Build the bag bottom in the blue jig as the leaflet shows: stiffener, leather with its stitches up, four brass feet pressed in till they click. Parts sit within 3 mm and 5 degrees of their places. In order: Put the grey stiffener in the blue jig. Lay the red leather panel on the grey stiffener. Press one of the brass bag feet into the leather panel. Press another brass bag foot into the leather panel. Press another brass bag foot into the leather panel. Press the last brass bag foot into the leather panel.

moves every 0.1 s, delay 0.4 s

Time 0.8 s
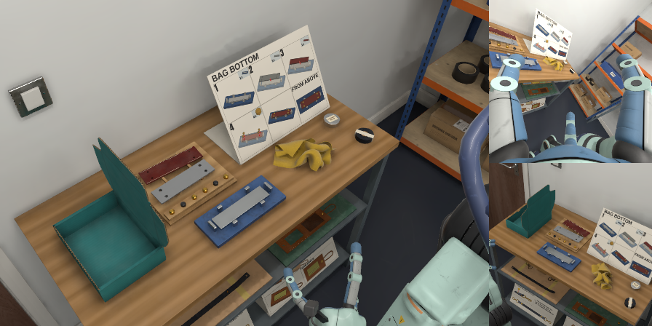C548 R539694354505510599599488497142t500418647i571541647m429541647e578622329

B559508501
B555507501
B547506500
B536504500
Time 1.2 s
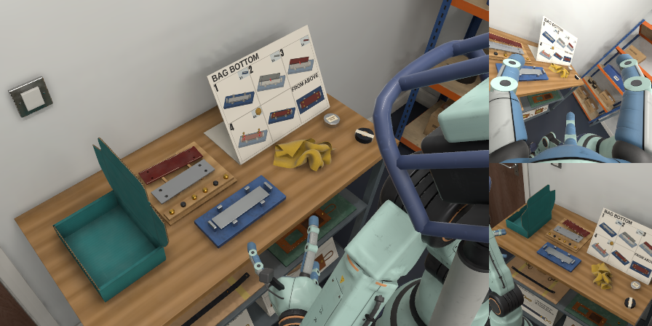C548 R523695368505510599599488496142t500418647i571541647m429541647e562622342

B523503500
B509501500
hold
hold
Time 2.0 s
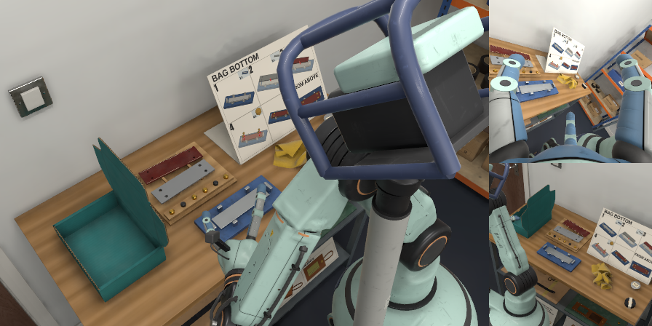C548 R500695386505510599599488496142t500418647i571541647m429541647e538623361

hold
R498501502498502503500t500512500i490494500m510494500
R496503506495506506500
R494505511491511511500t500511499i491495499m509495499
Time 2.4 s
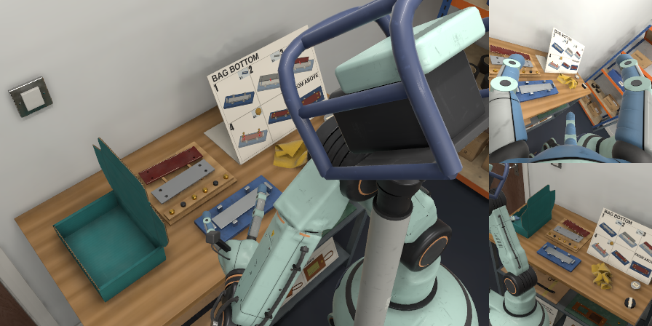C548 R499695386505510599599488497142t500418647i571541647m429541647e538622361

R491507515487515516500t500507499i491495499m509495499
R489508518484517519500t500506500i490495500m510495500
R489508519483519521500t500505500i490494500m510494500
R489508520484521522500t500506500i489494500m511494500
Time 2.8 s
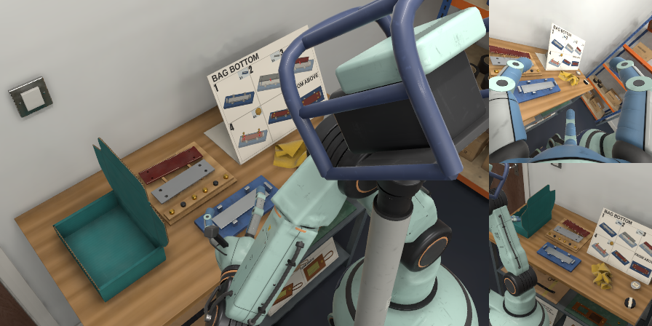C548 R499696388510516598599493491126t500429647i561535647m439535647e538622363

R489509519487522521500t500507500i490494500m510494500
R489509519490524520500t500508500i491495500m509495500
R489509519491526520500t500508500i496497500m504497500
R490509518492526520500t500509500i497498500m503498500
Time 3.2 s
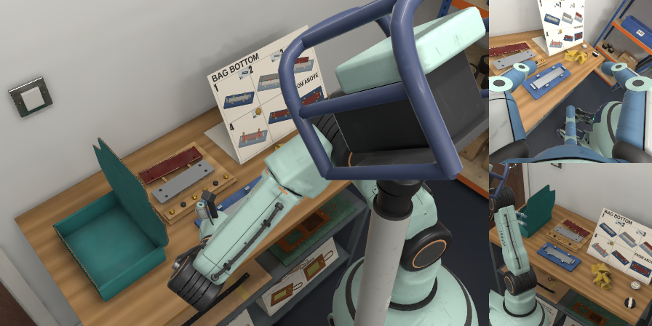C548 R494700395527544586591516463104t500437647i551529647m449529647e538621371

R491508518492526520500t500509500
R490508519494528518500t500504500i490494499m510494499
R490509519495530517500t500503500i499500500m501500500
R490510518497530515500
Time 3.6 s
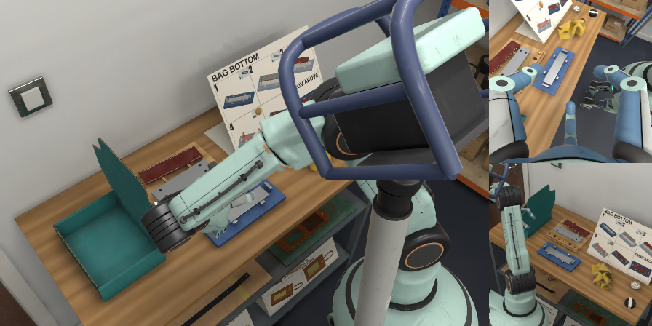C548 R490704402538563567568531433085t500445647i542524647m458524647e538620380

R491509517497530515500
R492509518498530514500i502501500m498501500
R492508518498531514500
R491509518498532512500
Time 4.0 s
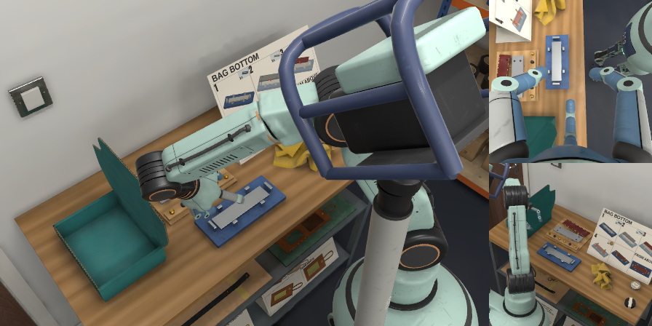C548 R486708409542580543524536410071t500452647i536521646m464521646e538621387

R492509517499532510500
R492509517499532509500
R492509517499533509500
R492509517499533509500
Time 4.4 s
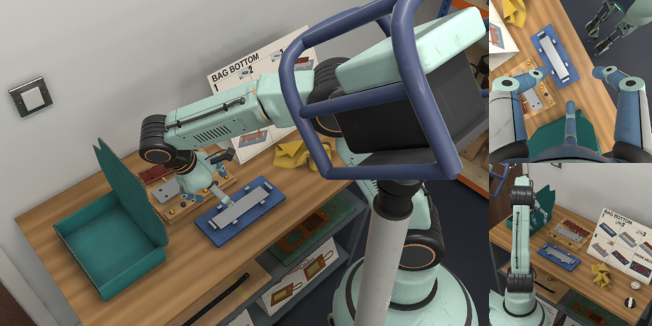C548 R482713416539590521473532409076t500454647i540523647m460523647e537622394

R492509517499533508500
R492509517499533506500
R492510517499534505500
R492509517499533504500
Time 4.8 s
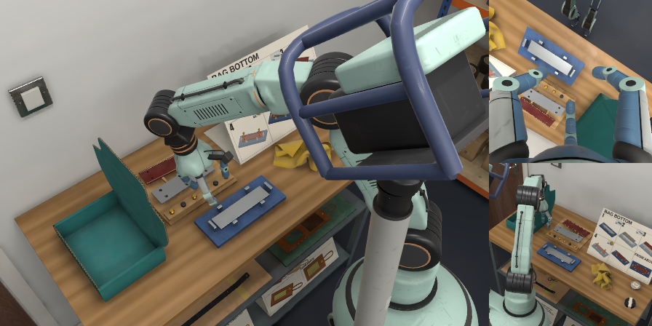C548 R478717424529596499425522438076t500454647i540523647m460523647e536624401

R492509517498533503500
R492510516497533503500
R492510516497534503500
R492509516497534502500
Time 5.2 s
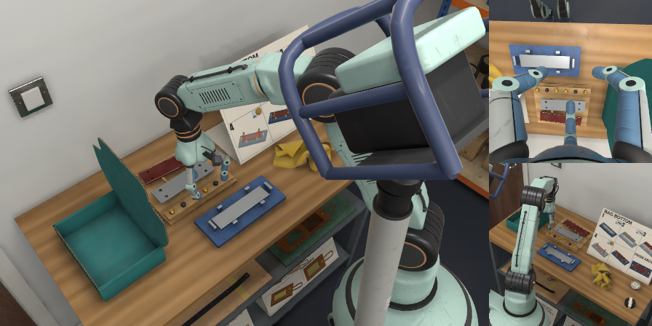C548 R474721431517598486403514483076t500454647i540523647m460523647e536626407

R492509516496534501500
R492510517495533500500
R492510517495533500500
R492510516494533499500
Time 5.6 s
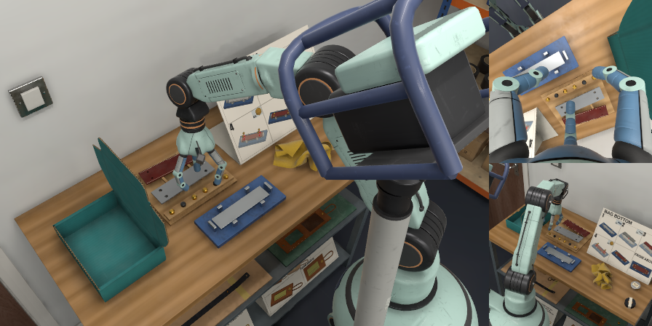C548 R470725438503597476406511532076t500454647i540523647m460523647e535629412

R492509516494534499500
R492510516493533499500
R492510516491532499500
R492510517490532499500
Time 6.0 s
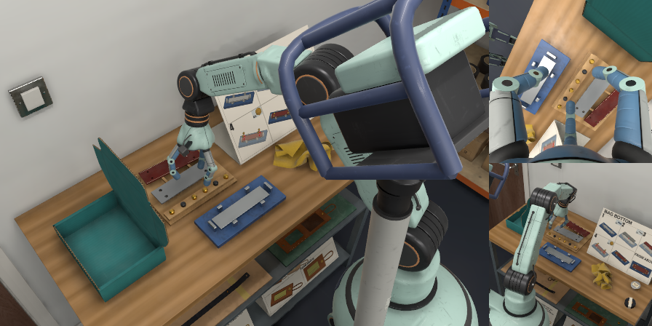C548 R466729445490595470433516573076t500454647i540523647m460523647e535632418

R492510517490532499500
R492510517489533499500
R492510516489532499500
R492510517487531499500
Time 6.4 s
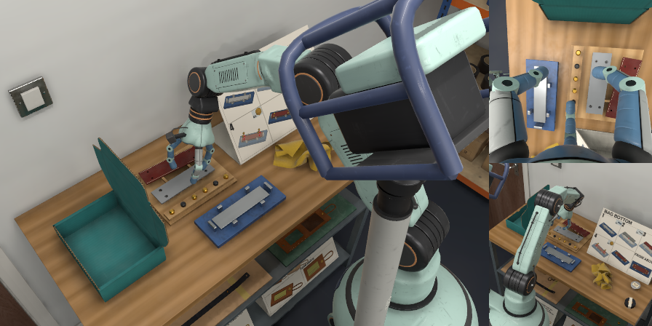C548 R461734452476591467476528593076t500454647i540523647m460523647e535635423

R491510517485530499500
R491511517484530499500
R492511516484530500500
R493511514484529500500
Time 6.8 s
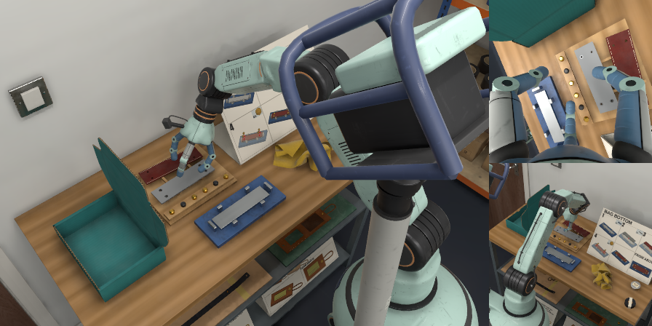C548 R457738459462586467522544587076t500454647i540523647m460523647e535639428

R495513511485526500500
R495519509490517500500
R496525508496508500500
R497523505
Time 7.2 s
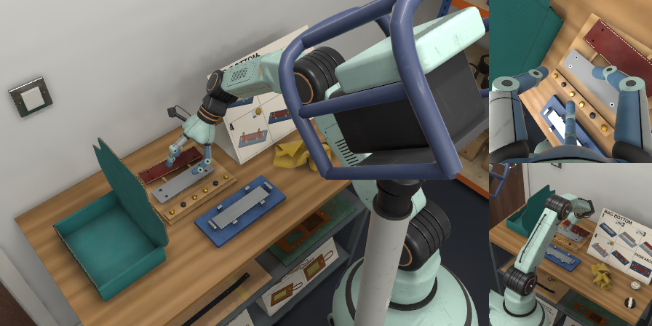C548 R454742466450580466553559561076t500454647i540523647m460523647e534644434

R499518501500501501500
R500510499
hold
hold
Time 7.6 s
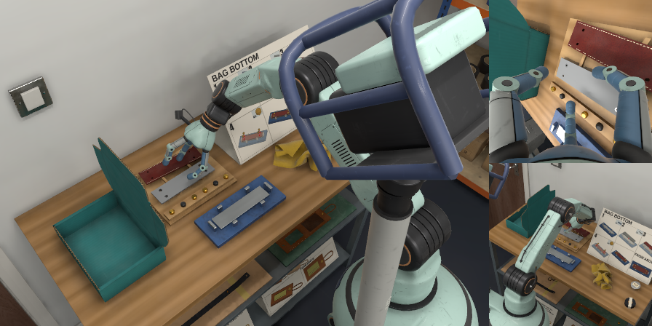C548 R451751470441575469566567534076t500454647i540523647m460523647e533650438

hold
R500500500
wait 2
R501504499500499500500
R501509498
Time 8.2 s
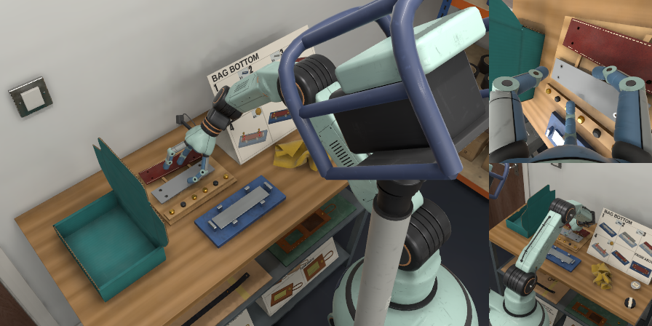C548 R451754470440574469566567534076t500454647i540523647m460523647e532652440

R501513498500499500500
R501514498
R500512499
R500509499t500506500i495497500m505497500
R500507500t500512500i490494500m510494500
R500504500t500512500i490494500m510494500
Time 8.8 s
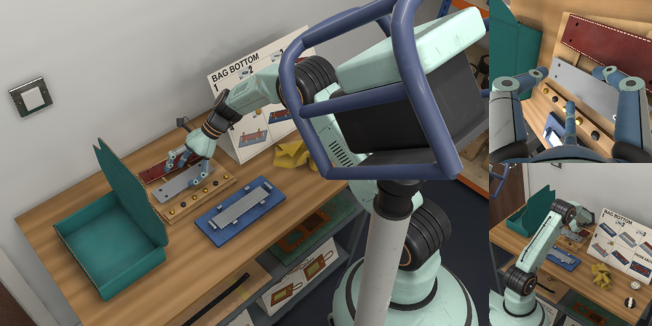C548 R451758470441574468565567535076t500454647i540523647m460523647e531654441

Rt500512500m503498500
Rt500500499i496499499m504499499
Rt500503498i490496497m511496497
Rt500507496i482492494m519491494
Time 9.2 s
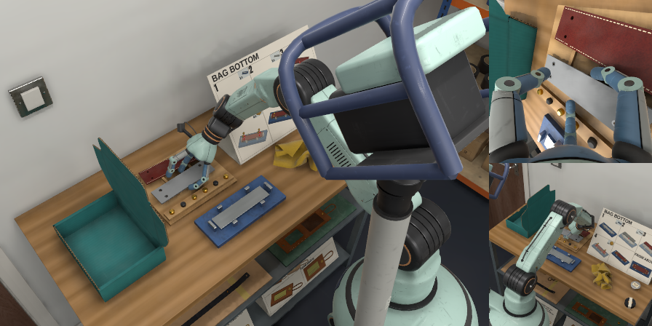C548 R451762469441574468565567535067t500459647i536521647m464521647e530657442

R500500500t500512496i478489492m523489492
Rt500512497i480492493m521491493
R500501500i479493493m522493493
hold
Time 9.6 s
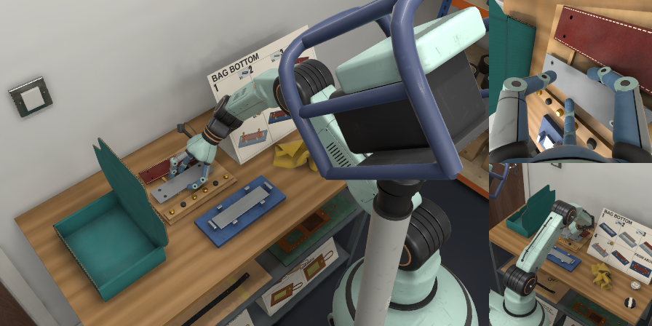C548 R451762470441574468565567535058t500467646i534518647m465518647e530657442

Rt500501500
hold
hold
hold
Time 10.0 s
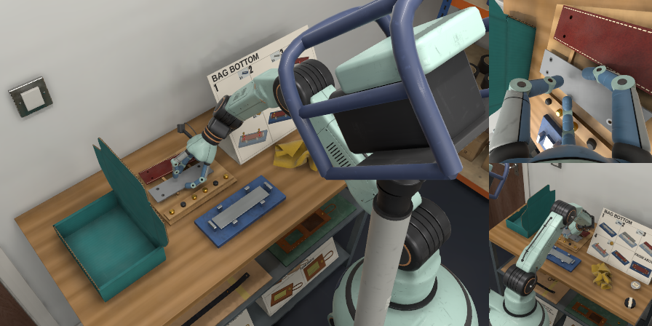C548 R451762470441574468565567535041t500480642i531510645m469511645e530657442

R500493500
R500485500
R501474499
R504466498
R516468490501499499500
R529478482501498498500
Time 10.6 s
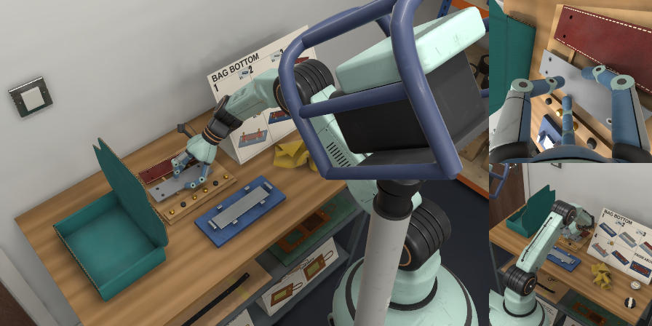C548 R451762469441574468566567535040t500481642i531509645m469510646e530656441

R539488475
R544496473500498498500
R546499472501498498500
R546500471501498498500
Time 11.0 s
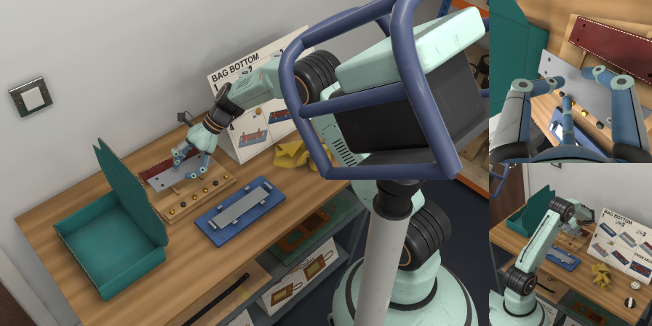C548 R454749468441575469566567536040t500481642i531509645m469510646e535647437

R547500470500498497500
R545501471500497497500
R538506477
R528512483500498498500
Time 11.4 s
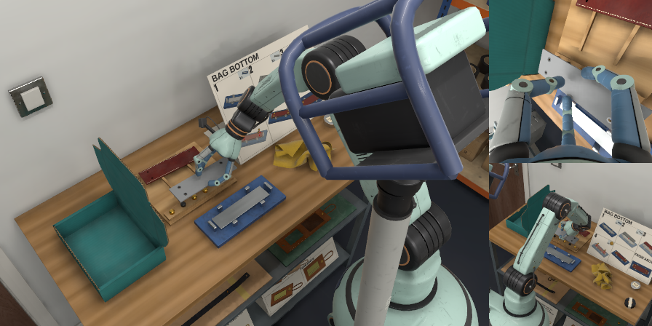C548 R473746457443576469566565538040t500481642i531509645m469510646e544634430

R516515490
R506515496
R501510499
hold
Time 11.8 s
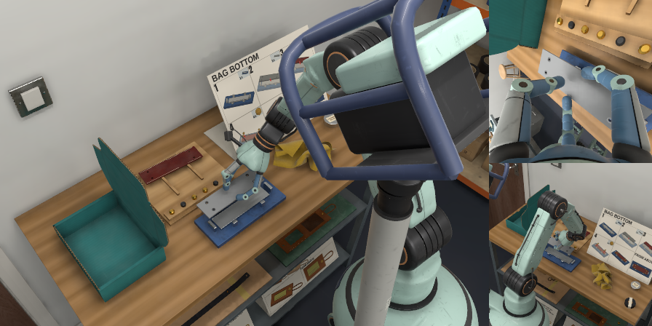C548 R491747445446578468567563540040t500481642i531509645m469510646e552626425

hold
hold
hold
hold
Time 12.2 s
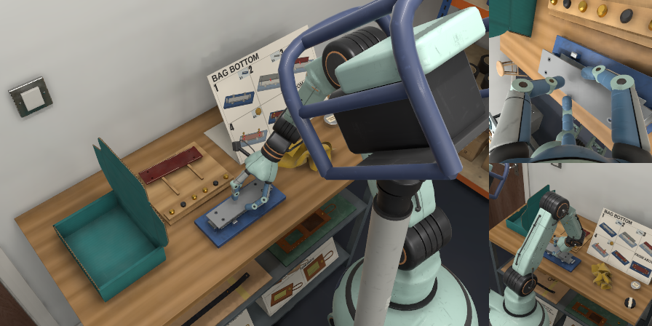C548 R496753442448579468567562541040t500481642i531509645m469510646e551628427

R501503503500501500500
R502507506
R503511507499501500500
R503512506499501499500
R502511504
R500510502500501500500
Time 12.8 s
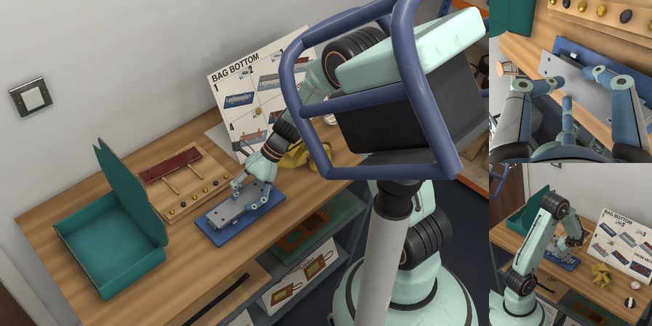C548 R496753443447579468567562541040t500481642i531509645m469510646e551628428

R500508501
R500507500
hold
R500501500
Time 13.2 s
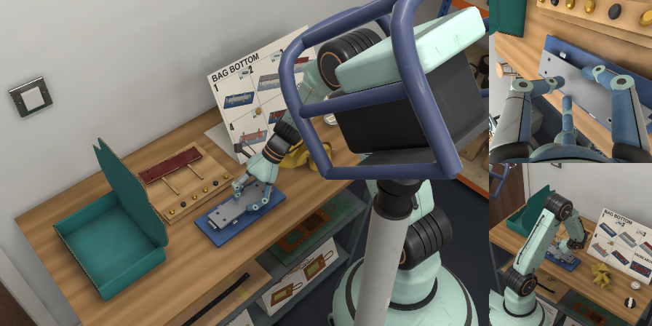C548 R497758445448579468568561539040t500481642i531509645m469510646e549632432

R500500500
hold
hold
hold
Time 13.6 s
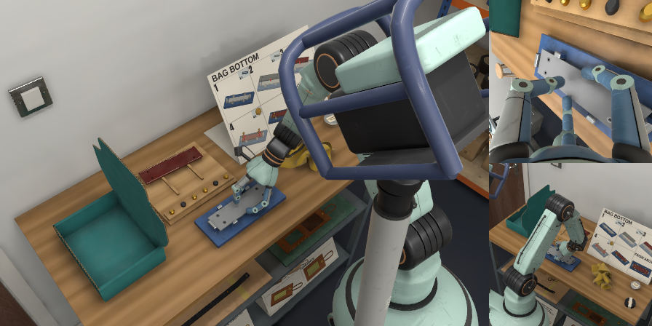C548 R497761445447579468569562539040t500481642i531509645m469510646e548634433

Ri480495493m520493493
R500499500t500497501i483497495m518497494
R500498500t500486503i494504499m507503498
Rt500476505i506511502m495511501
Rt500477504i510513502m491512501
Ri512512501m489511501
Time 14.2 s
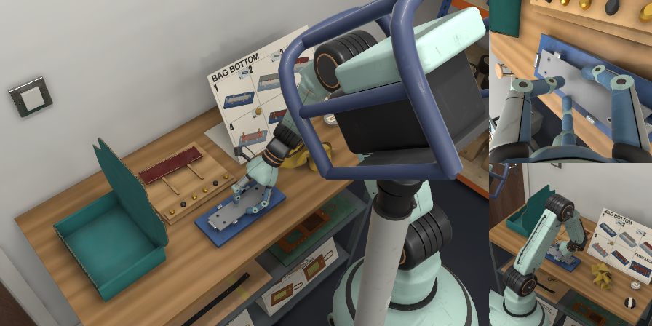C548 R497761446447579468568562539040t500481642i531508645m469510646e548634433

Rt500494500i509511500m494506500
Ri502505500m498502500
R500497500t500497500i501502500m498501500
R500491500
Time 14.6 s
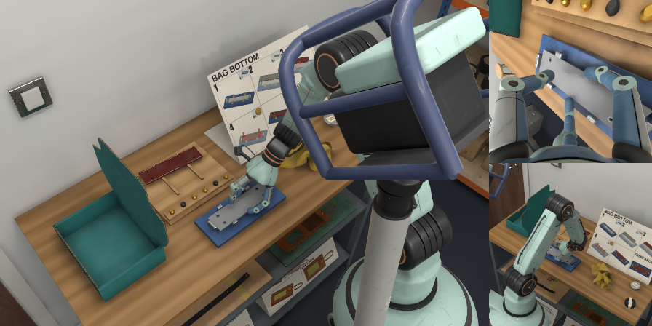C548 R496760445447579468568562539062t500460647i535515646m466518646e548633433

R497483502t500498500
R492473506
R482472513501501499500
R469483522501503497500
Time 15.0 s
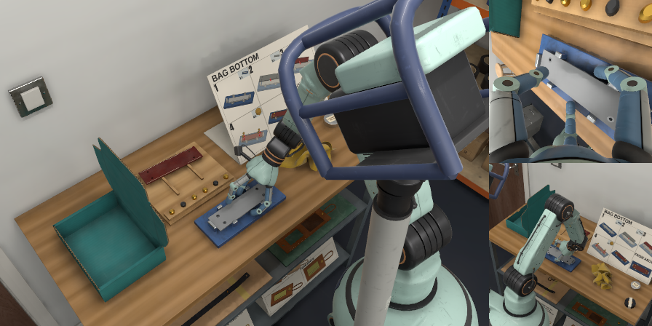C548 R497760446447579468568562539079t500454647i542525647m459523647e549633433

R459493528502504496500
R456499530502505496500
R455500530502505496500
R455500530503505497500
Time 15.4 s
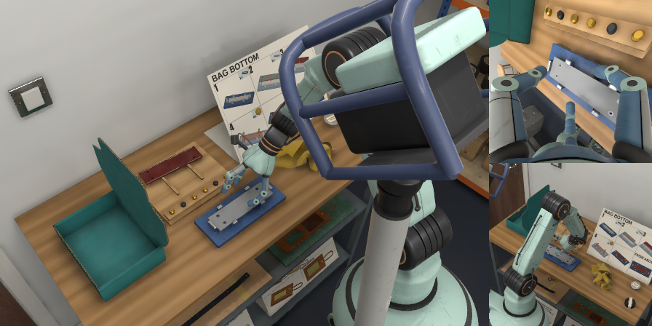C548 R493750448447579469569561539081t500452647i542525647m458524647e551628428

R456500531503505497500
R456500531502505497500
R456501531502504497500
R456501530503504497500
